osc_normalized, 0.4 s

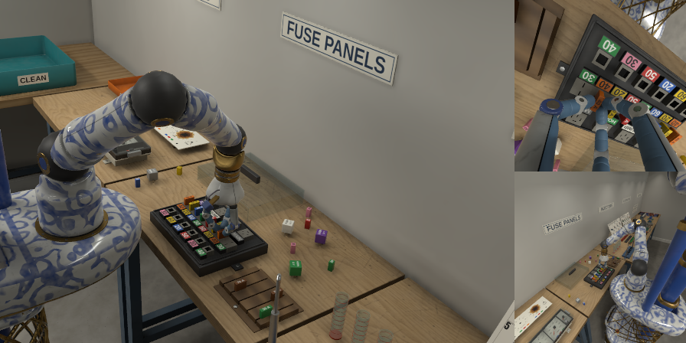R 396 -111 70, -2 4 -100, -1 100 4, 10, tips 0 -17 144, 8 7 146, -8 7 145. Base. Camera -242 -1103 874, 52 71 -48, 82 -56 7

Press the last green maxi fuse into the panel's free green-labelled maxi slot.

[-0.066, -0.339, 0.214, -0.015, 0.005, 0.000, 0.77, 0.000, 0.001, 0.013, 0.048, 0.017, 0.008, -0.038, 0.013, 0.007, 0.000, 0.000, 0.000]
